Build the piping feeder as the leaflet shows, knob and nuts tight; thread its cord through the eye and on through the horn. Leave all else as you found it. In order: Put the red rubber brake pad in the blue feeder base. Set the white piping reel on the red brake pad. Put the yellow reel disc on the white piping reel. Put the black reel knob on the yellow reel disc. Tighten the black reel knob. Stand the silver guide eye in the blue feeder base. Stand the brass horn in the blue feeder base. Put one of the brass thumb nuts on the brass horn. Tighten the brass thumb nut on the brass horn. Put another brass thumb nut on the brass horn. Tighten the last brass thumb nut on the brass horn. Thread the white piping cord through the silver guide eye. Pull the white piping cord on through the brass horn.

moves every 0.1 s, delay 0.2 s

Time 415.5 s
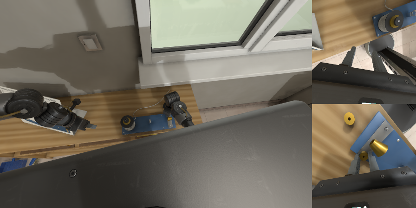C564 R523705329500600495436496423023e558644263 L412659294518598510591488460046e352561262

R501500498500562497500
R501500498500561497500
R501500498500561496500e497499512
R501500498499561496500
R501500498499562496500
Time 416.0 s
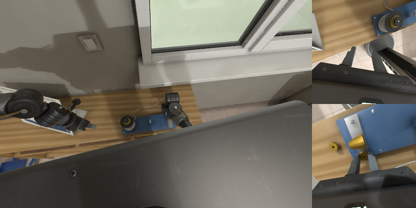C564 R524705329500600496401501512023e558643265 L412659294518598510591488460046e352561261

R501500498499562496500
R500501498500562496500
R500501498500562496500
R500501499499561497500e495499508
R500501499499561497500e498500504
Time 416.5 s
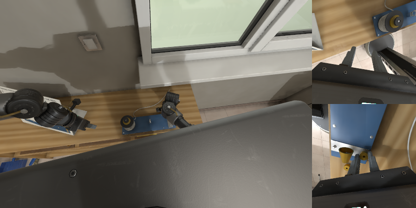C564 R524705329501600496457504590023e555642271 L412659294518598510591488460046e352561261

R500501499499562497500e500500501
R500501499500562496500e499499502
R500501499500558496500e500499501
R500501499500539498500
R500501499500518499500
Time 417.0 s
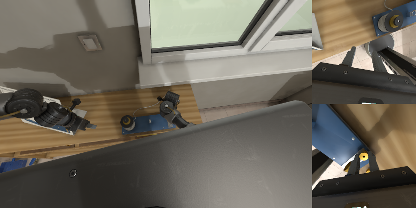C564 R523705329501600495552504585023e554642272 L412659294518598510591488460046e352561262

hold
hold
hold
R500500500500500500500
hold
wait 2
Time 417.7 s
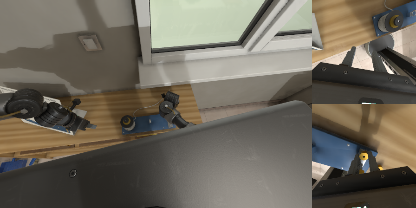C564 R524705329501600495572503569023e554642272 L412659294518598510591488460046e352561262

R500500500500499500515
R500500500500500500506
hold
R500500500500500500500
R500497500500497500500
R500491500500492501500
R501487500499482501500e521501503
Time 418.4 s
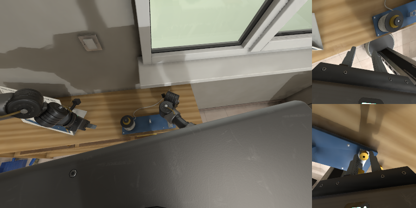C564 R523705329501600495572503570029e554642272 L412659294518598510591488460046e352561262

R501490500499465502500
R501496499499450502500
R500499499499439504500
R500500500500436504500
R500500500500434504500
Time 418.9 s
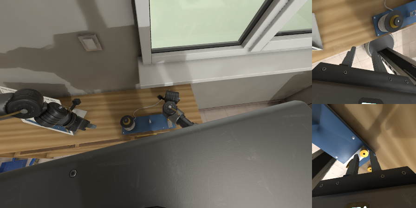C564 R523702329502600494521505598029e560643271 L412659294517598510591488460046e352561262

R500500500500434504500
R500500500499434504500
R500500500499434504500
R500500500499433504500
R500500500500434504500
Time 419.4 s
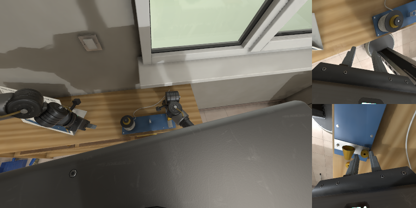C564 R524702329501600495424504565029e560644266 L412659294517598510591488460046e352561262

R500500500500433504500
R500500500500434504500
R500500500499433504500
R500500500499434503500
R500500500499434503500
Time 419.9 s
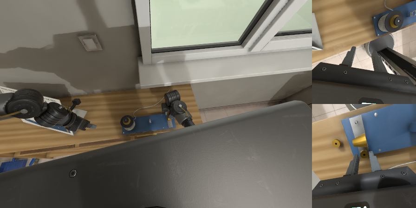C564 R524702329501600495406499465029e558644263 L412659294518598510591488460046e352561262

R500500499500434504500
R500500499499434504500
R500500499499433504500
R500500500500434503500
R500500501500434504500
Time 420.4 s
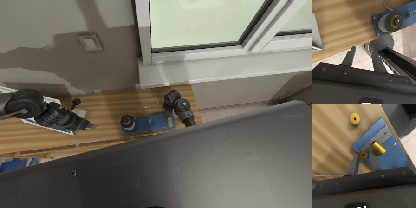C564 R524702329501600494486495401029e555644263 L412659294518598510591488460046e352561262

R500500501500434504500
R500499500499434504500
R500499499499434503500
R500500500499433503500
R500500501500434503500
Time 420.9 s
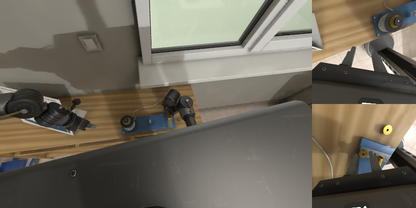C564 R524702329500600494573496432029e552643265 L412659294518598510591488460046e352561262

R500500500499434504500e493498508
R500500500499435504500e495499504
R500500499499438504500e498499502
R500501500500442503500e501500502
R500503500500452503500
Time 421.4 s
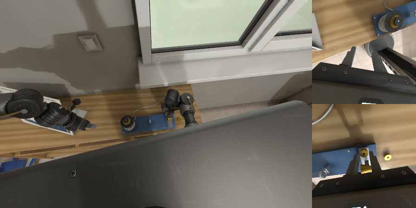C564 R524702329501600494592501540029e548642269 L412659294518598510591488460046e352561262

R500510500500469502500
R501512500500485501500
R501509500500495500500
R501503500500499500471
hold
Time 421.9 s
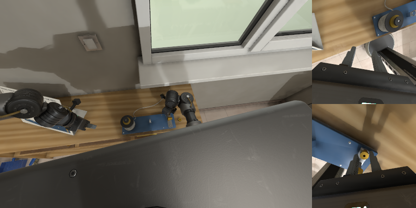C564 R524705329501600495563503577029e553642272 L412659294518598510591488460046e352561262

hold
hold
hold
hold
R499501500500522499500
R499501500500544498500
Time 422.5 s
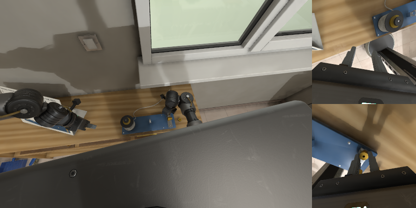C564 R524705329501600495563503577024e553642272 L412659294518598510591488460046e352561262

R500501500500560497500
R500500500500562497500
R500500500500562497500
R501500500500562496500
R501500500501563496500
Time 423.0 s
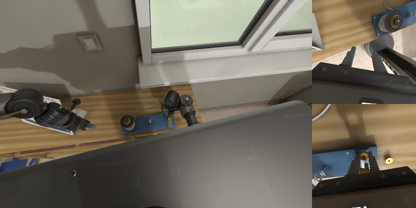C564 R523705329500600494600500505023e554643268 L412659294518598510591488460046e352561262

R501500500501562496500
R501500499500562496500
R501500499500562496500
R501500499499562496500
R501500499499561496500
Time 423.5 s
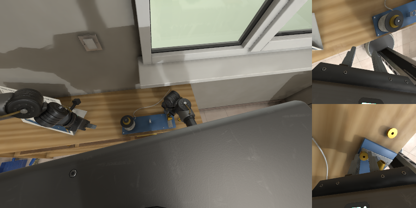C564 R523705329500600495558496418023e557644263 L412659294518598510591488460046e352561262

R501500499499562496500
R501500499499562496500
R501500499499562496500
R501500499500561496500
R501500499500561496500
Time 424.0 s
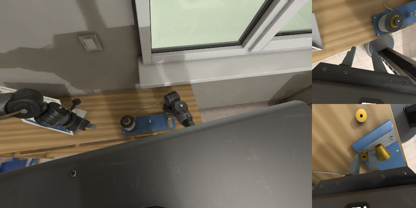C564 R523705329500600495463496407023e558644263 L412659294518598510591488460046e352561262

R501500499500562497500
R501501499500562497500
R501501499500562497500
R501501499500562496500
R501501499500562496500e496498512
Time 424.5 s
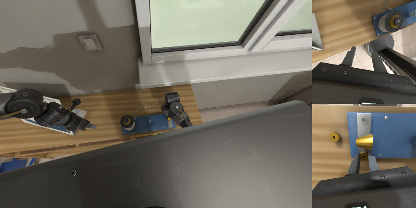C564 R523705329500600495402499481023e558644264 L412659294518598510591488460046e352561262

R501501499499562496500
R501501499500561496500
R501501499500561496500
R501501499500561496500
R501501499499562497500
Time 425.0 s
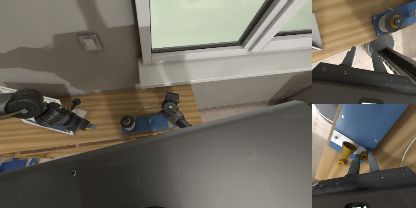C564 R524706329501600496431504572023e556643269 L412660294518598510591488460046e352561262

R500501499499562497500e494498508
R500501499499561496500e499499505
R500501499499561496500e502500502
R501501499500562496500e500499502
R501501499500558497500e500500501
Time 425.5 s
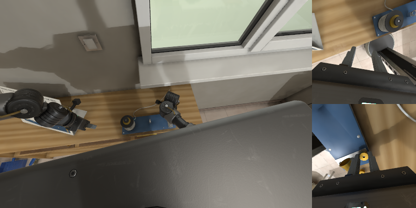C564 R523706329501600495523505597023e553642272 L412659294518598510591488460046e352561262

R501501499500540497500
hold
hold
R500500500500500500500
hold
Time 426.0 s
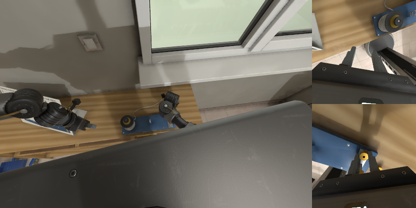C564 R524705329501600495570503571023e553642272 L412659294518598510591488460046e352561262

hold
hold
hold
R501500500500500500515
R501500500500500500506
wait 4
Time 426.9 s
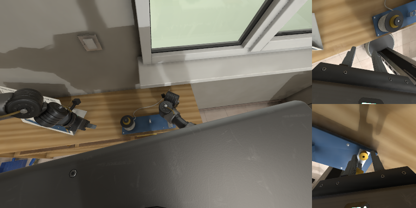C564 R524705329501600495571503571029e553642273 L412659294518598510591488460046e352561262

hold
R499494500500497501500
R499488500500494501500e518501506
R500486500499481501500e521501503
R501492499499466502500e514501496
R500496499499451503500e506502490
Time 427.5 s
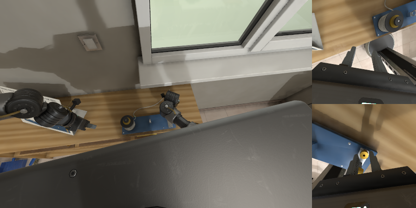C564 R524702329501600495564503577029e559642274 L412659294518598510591488460046e352561262

R500499499500445503500
R499499500500443503500
R500500500499442503500
R500501500499442504500
R501500501499442504500
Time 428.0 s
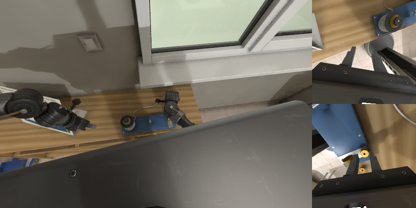C564 R523701329502600495484506599029e561643270 L412659294518598510591488460046e352561262

R500501500500447504500
R500502500500453503500
R500507499500467502500
R500511499500482501500
R500511499
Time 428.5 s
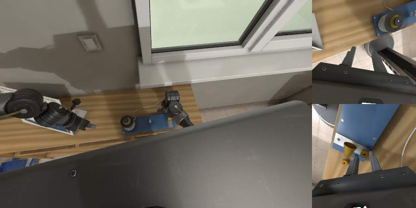C564 R523702329501600495420504560029e560644266 L412659294518598510591488460046e352561262

R500506500500499500471
hold
hold
hold
hold
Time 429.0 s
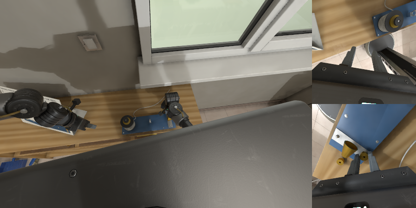C564 R523705329501600495415504552023e559644265 L412659294518598510591488460046e352561262

hold
R501500500500521499500
R501500500500542498500
R501500500500557497500
R501500500500557496500
R501501500500545497500
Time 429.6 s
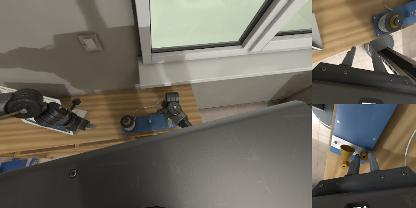C564 R523705329500600494435504576024e558644265 L412659294518598510591488460046e352561262

R500501499500531497500
R500501499500523498500
R500500500500494500500
hold
hold
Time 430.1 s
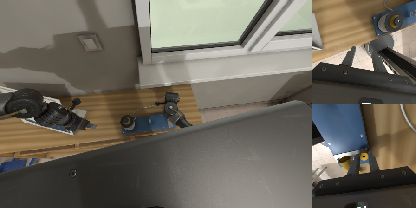C564 R524705329501600495486505599024e557643268 L412659294518598510591488460046e352561262

hold
hold
R500500500500500500515
R500500500500500500506
hold
hold
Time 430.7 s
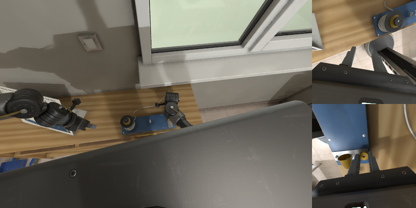C564 R524705329501600495475505597031e557643267 L412659294518598510591488460046e352561262

hold
hold
R500491500
R501482499
R507471497500499501500
R515469492500498501513
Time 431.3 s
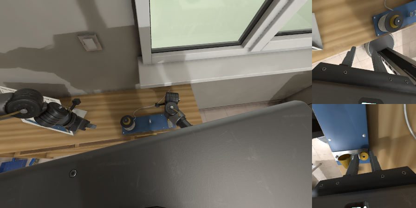C564 R523703329501600495475505597029e560643268 L412659294518598510591488460046e352561262

R531480483500495501500
R543497476501491500500
R546510478502487500500
R539512486503485500500
R527511494503486500500
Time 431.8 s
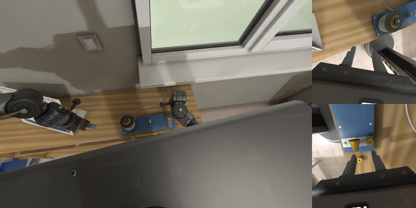C564 R535695323500600496467504594042e575643261 L412659294518598510591488460046e352561261

R517508498502490500500
R508504500501494500500
hold
hold
hold
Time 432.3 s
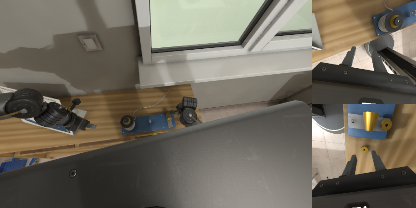C564 R545699321500600499451500587042e574644253 L412659294518598510591488460046e352561262

R500508500
R499517501
R499525501
R499525501
R500521500
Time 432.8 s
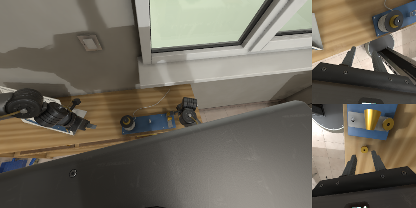C564 R545703321500600499451500587042e569644252 L412659294517598510591488460046e352561262

R500516500
R501510500
R500506500
R501503500
hold
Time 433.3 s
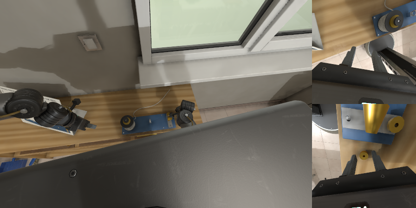C564 R545711321500600499451500587042e562644250 L412659294518598510591488460046e352561262

hold
hold
R500500500500500500460
R500500500500500500460
R500500500500500500461
hold
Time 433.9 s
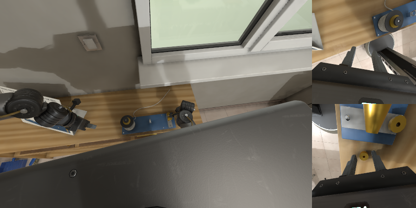C564 R545712321500600500451500587031e561644250 L412659294518598510591488460046e352561262

hold
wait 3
R501492498500501500500
R502483493500502500500
R506474478500507500500
R509469463500512500500
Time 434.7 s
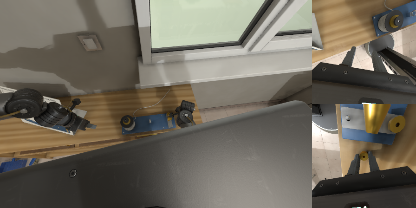C564 R546709320500600500452500588024e565644249 L412659294518598510591488460046e352561262

R509467451500520500500
R505468450500526500500
R496476460499531501500
R487486476499535501500
R477498496499537501500
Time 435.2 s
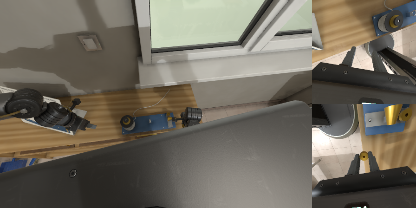C564 R548696303500600501478499597024e587641244 L412659294518598510591488460046e352561262

R470507511499537500500
R466512518499533500500
R468513519500529500500
R475509514501521500500
R483505507501514500500
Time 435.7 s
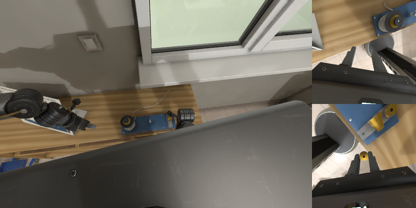C564 R537697303500600499533501594024e589641252 L412659294518598510591488460046e352561262

R492501502
hold
hold
R494501503
R489503506
